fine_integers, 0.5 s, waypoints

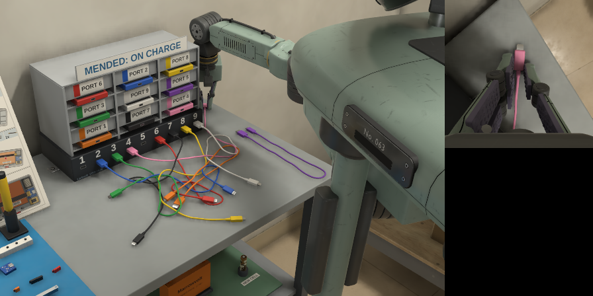R 962 50 21, 17 -4 -98, -23 -97 0, 12. Base. Camera -392 490 737, 80 -29 -52, -33 -94 2
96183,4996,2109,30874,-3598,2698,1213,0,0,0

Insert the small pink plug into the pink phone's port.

95154,3986,6164,30927,-3132,2706,0,-3,-2,-1
